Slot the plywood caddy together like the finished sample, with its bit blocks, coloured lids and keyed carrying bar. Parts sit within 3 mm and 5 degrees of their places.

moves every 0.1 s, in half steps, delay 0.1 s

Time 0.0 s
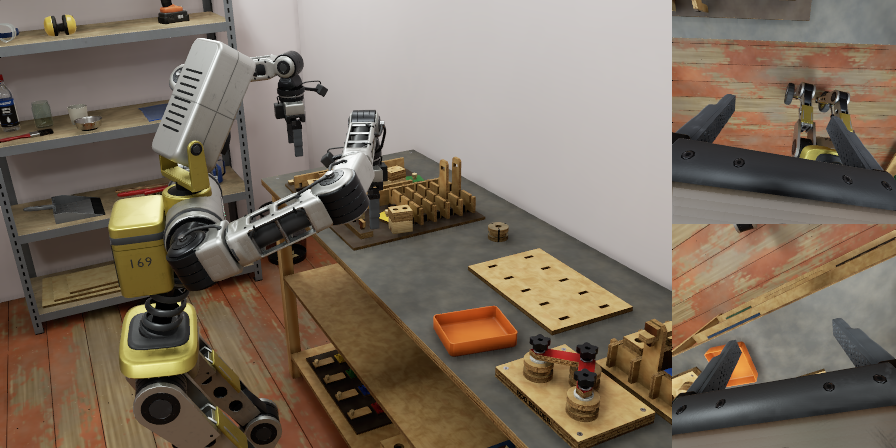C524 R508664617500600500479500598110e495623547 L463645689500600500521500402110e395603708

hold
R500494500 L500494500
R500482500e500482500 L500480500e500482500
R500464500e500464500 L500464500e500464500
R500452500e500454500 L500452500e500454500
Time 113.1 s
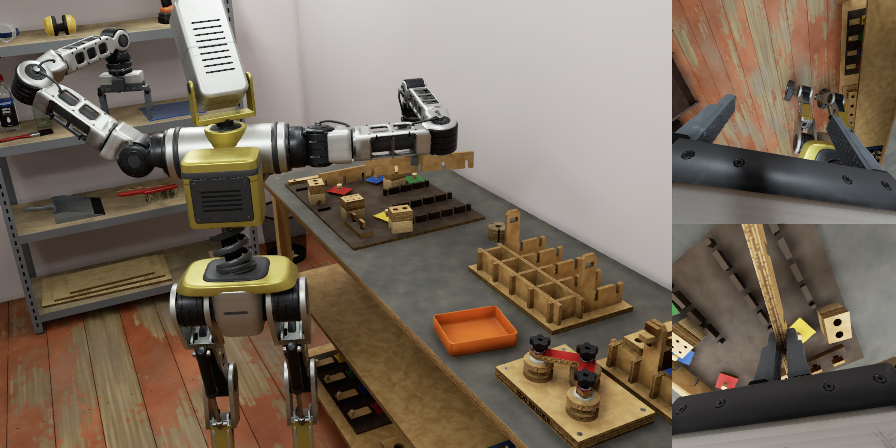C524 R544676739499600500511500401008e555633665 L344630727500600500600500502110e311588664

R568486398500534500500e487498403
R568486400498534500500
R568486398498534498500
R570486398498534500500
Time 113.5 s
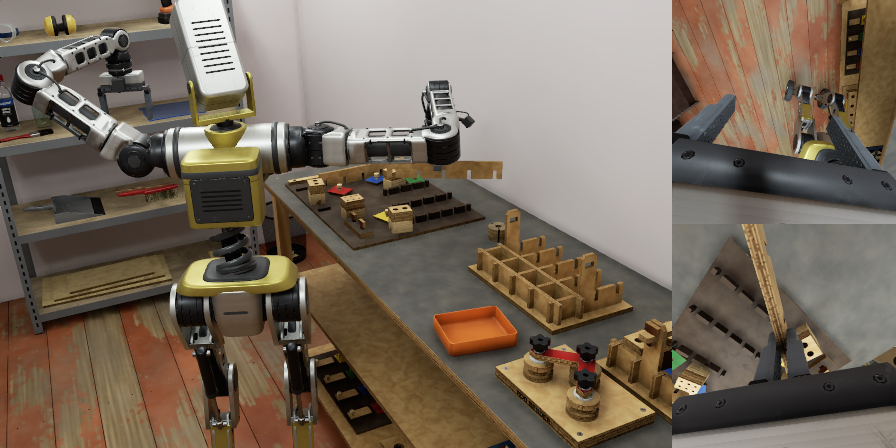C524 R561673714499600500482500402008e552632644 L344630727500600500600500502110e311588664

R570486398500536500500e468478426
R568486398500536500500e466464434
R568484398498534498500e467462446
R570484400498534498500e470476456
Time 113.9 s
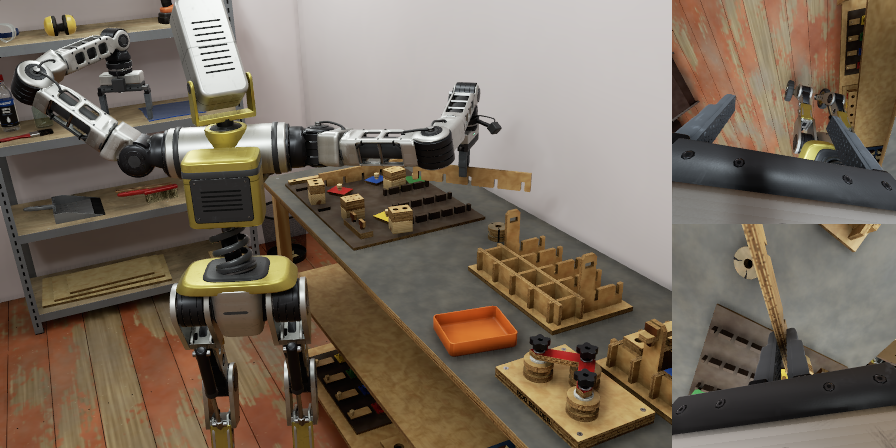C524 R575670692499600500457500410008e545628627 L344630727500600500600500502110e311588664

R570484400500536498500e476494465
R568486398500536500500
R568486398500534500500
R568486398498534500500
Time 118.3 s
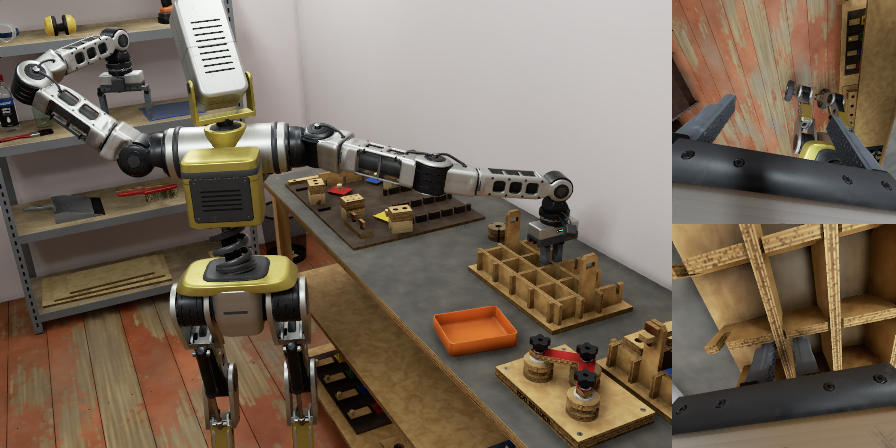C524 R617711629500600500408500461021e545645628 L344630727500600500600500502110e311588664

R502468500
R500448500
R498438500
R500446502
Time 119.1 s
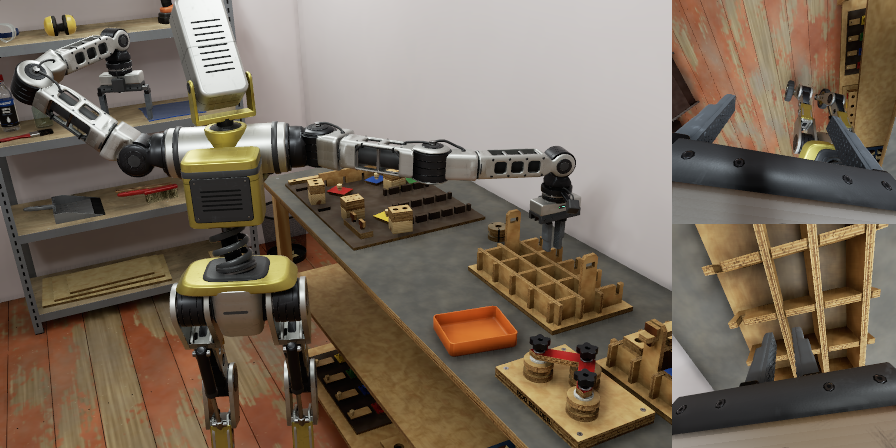C524 R617696629500600500408500461021e545637626 L344630727500600500600500502110e311588664

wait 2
B499500501
B494500511
B485500528
R500500502 L498500496 B477499545
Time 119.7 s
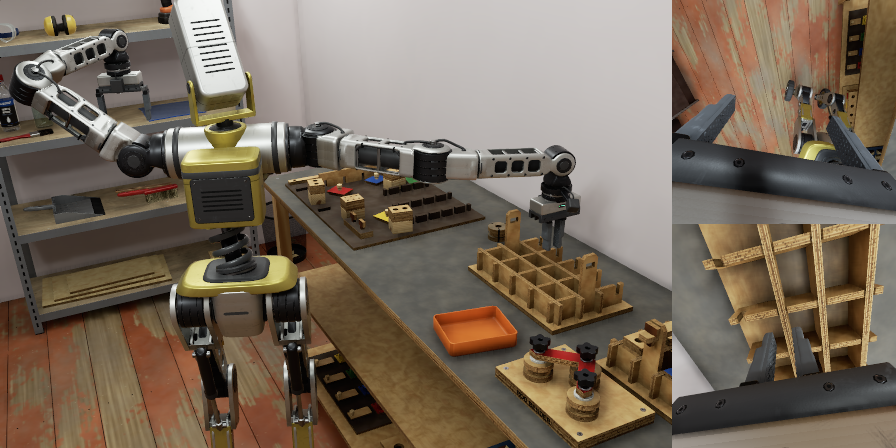C524 R617696632500600500409500459021e545637626 L343630724500600500600500504110e311588662

B472498554
R500502502500498500500 B472499553
B477499542
R500500500 B487500525
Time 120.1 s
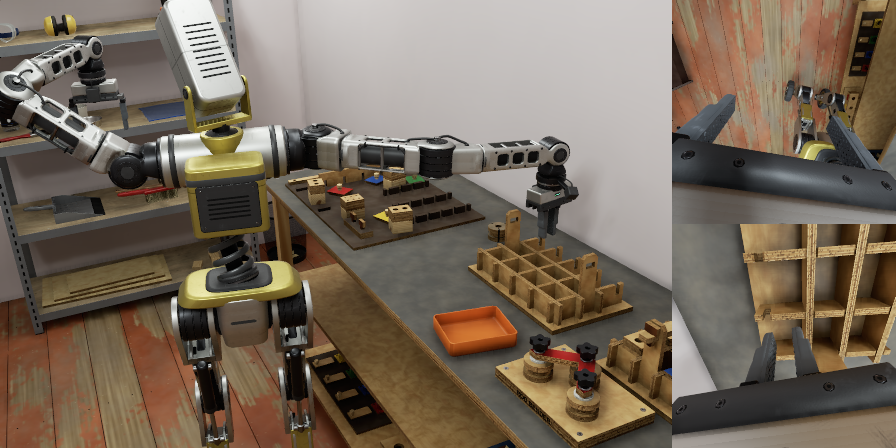C524 R619696650500600500416500445021e548637633 L333630699500600500598500519110e311588635

B500500510
R500500498 L502500506 B516500509
B531500517
R500498506 L498502506 B544501528
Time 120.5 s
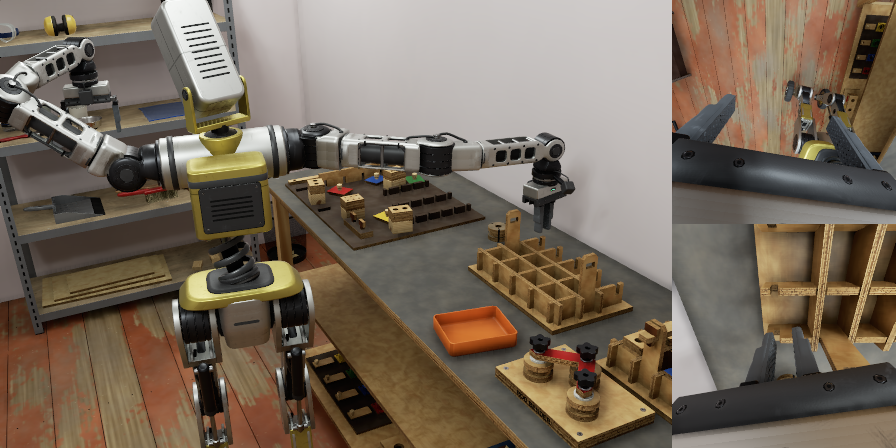C524 R617696660500600500419500441021e548637638 L330630696500600500597500524110e312588627

B553502535
B558502538
R500500502 B558502537
L500500498 B553502534
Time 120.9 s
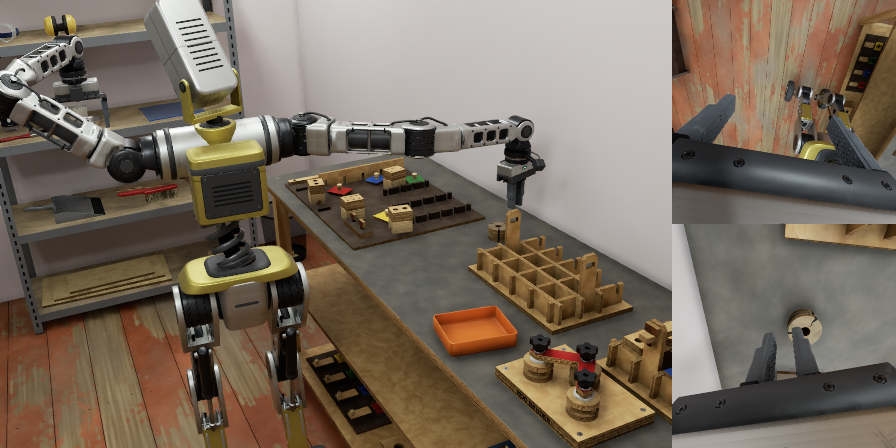C524 R608696702500600500426500433021e542637671 L318630709500600500594500533110e307588637

B543501529
R500500496 B530501521
L502498496 B514500510
R502500492 L504498498
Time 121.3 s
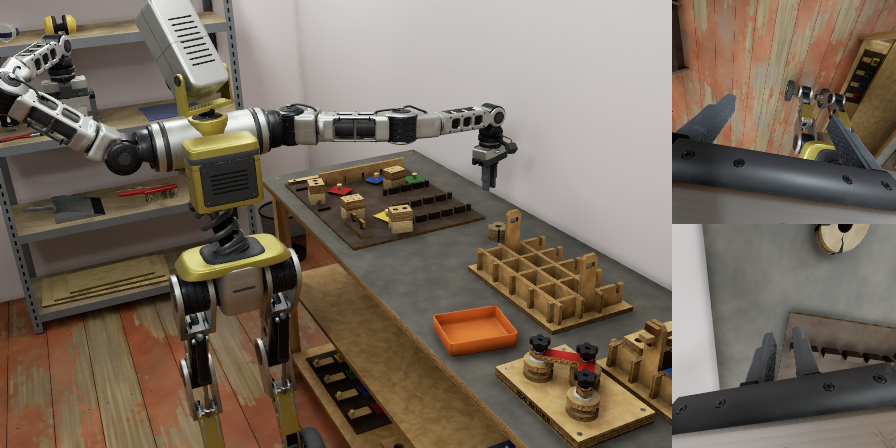C524 R597696733500600500431500428021e533637700 L308630717500600500591500541110e302588645

hold
hold
R498500504
hold
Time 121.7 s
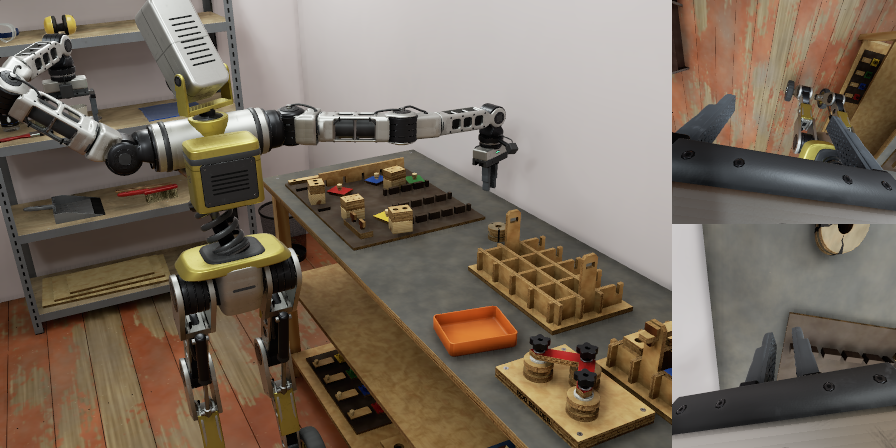C524 R598696731500600500431500428021e533637700 L309630716500600500591500541110e302588645

hold
hold
hold
R485500513500494500504
R468500530500488500500
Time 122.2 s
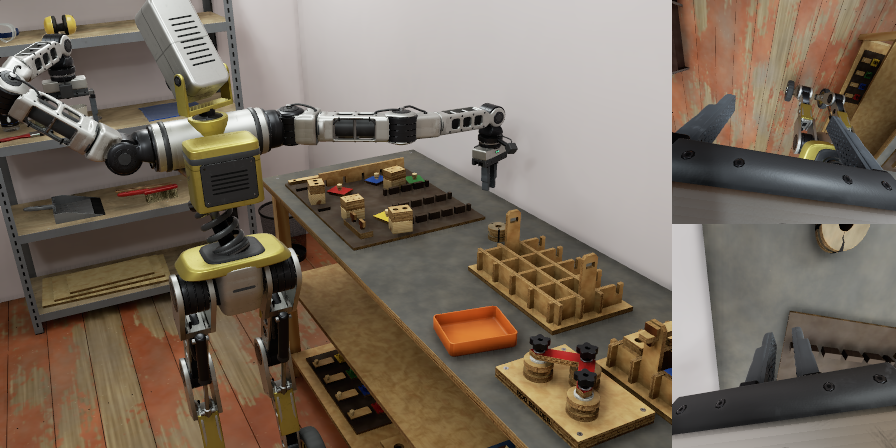C524 R597696732500600500431500428021e533637700 L309630716500600500591500541110e302588645

R449498551500480500500
R432498568500472500500
R422498580500466500500e497500488
R417498584500466502500
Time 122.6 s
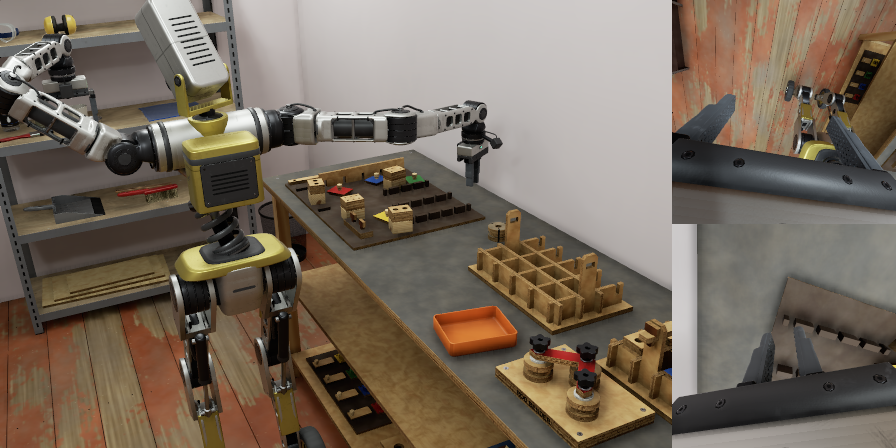C524 R585696744501600500444500417025e532635696 L309630716500600500591500541110e302588645

R415498586500466502500
R415500586500466500500
R415500584500466500500e502502530
R415498584500466502500e504508538
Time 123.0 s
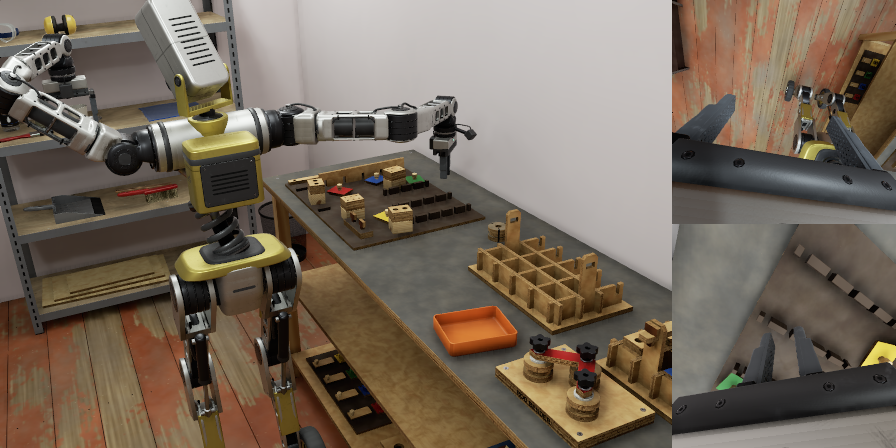C524 R567695762501600500467500406025e533635698 L309630716500600500591500541110e302588646

R415498586502464502500
R415498586502466502500
R417498584500466500500
R417500584500466500500e496500568
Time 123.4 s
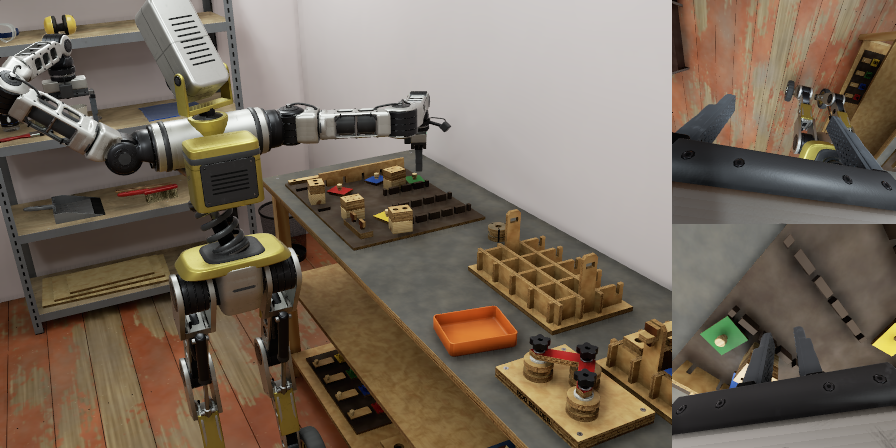C524 R549695780500600500492500400025e533635708 L309630716500600500591500541110e302588645

R415500584500466500500e492504574
R415498584500466500500e488504577
R417498584500466500500e484500581
R419502582500466502500
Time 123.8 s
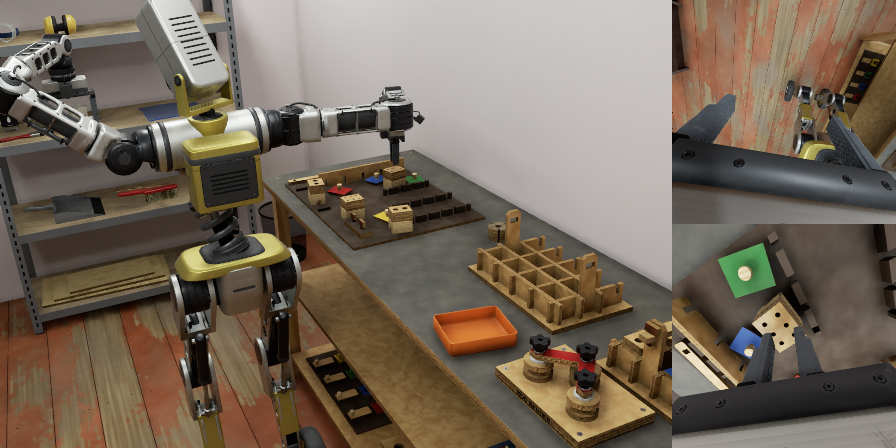C524 R531695798500600500518500402025e532635724 L309630716500600500591500541110e302588645

R424508578500468502500
R432516568502472500500
R458526544502482500500
R483530517
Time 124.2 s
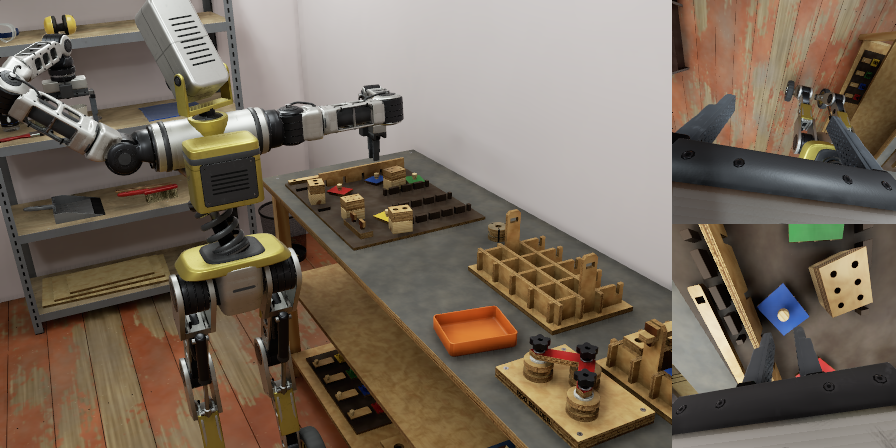C524 R515697814500600500539500408025e526635741 L309630716500600500591500541110e302588645

R498522502
R500508500500500500500
hold
hold
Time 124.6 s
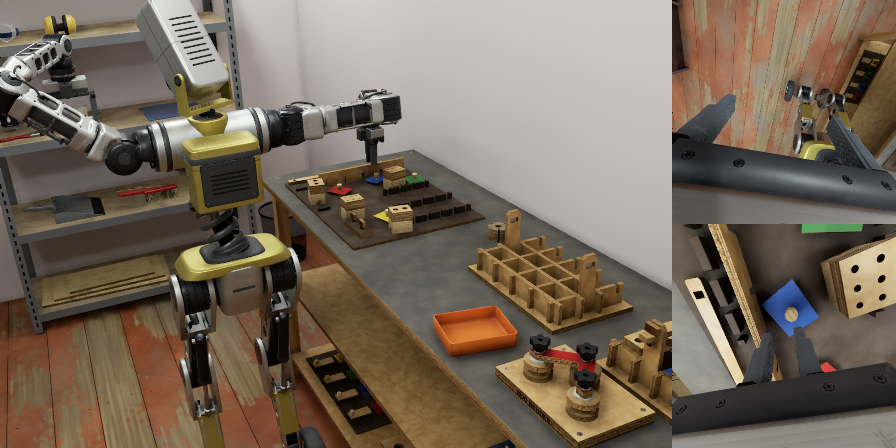C524 R514701814500600500541500409025e525635744 L309630716500600500591500541110e302588645

hold
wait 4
R489502521
R480504543
R480512543
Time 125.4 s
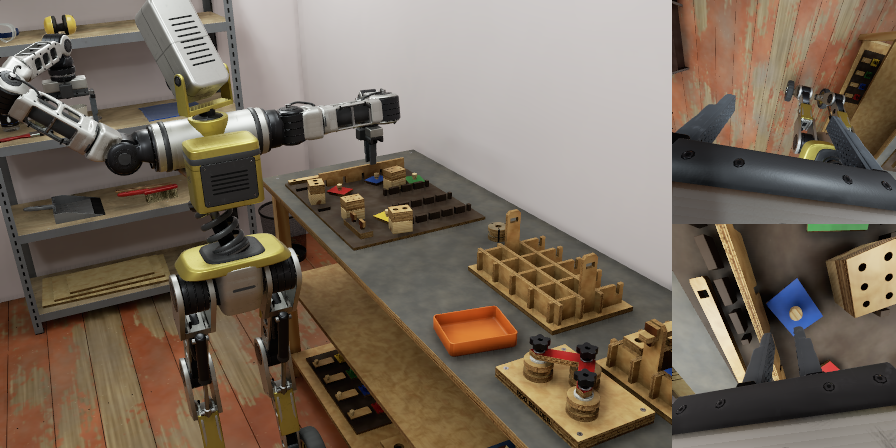C524 R513701817500600500541500409025e524635745 L309630716500600500591500541110e302588645

R486520529
R493530514
R498538504
R502536500502500500500
